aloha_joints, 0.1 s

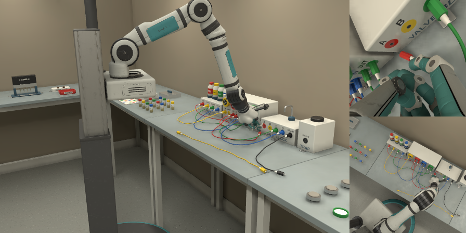R joints 10 57 105 -56 -28 -137, 683 -9 51, 58 29 -76, -79 -2 -61, 18, tips 0 30 93, 16 -5 147, -2 -8 132, 7 -11 112, -15 -5 146. Torso joints 767. Base. Camera -125 -1477 578, 25 93 -27, 96 -27 -3
[0.171, 0.992, 1.827, -0.977, -0.480, -2.388, 0.12, 0.000, 0.030, 0.093, 0.016, -0.005, 0.147, -0.002, -0.008, 0.132, 0.007, -0.011, 0.112, -0.015, -0.005, 0.146, 0.767, 0.000, 0.000, 0.000]

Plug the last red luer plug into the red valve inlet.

[0.201, 1.011, 1.798, -1.111, -0.513, -2.408, 0.15, 0.000, 0.028, 0.100, 0.015, -0.005, 0.147, -0.004, -0.010, 0.131, 0.012, -0.017, 0.094, -0.015, -0.005, 0.146, 0.767, 0.000, 0.000, 0.000]
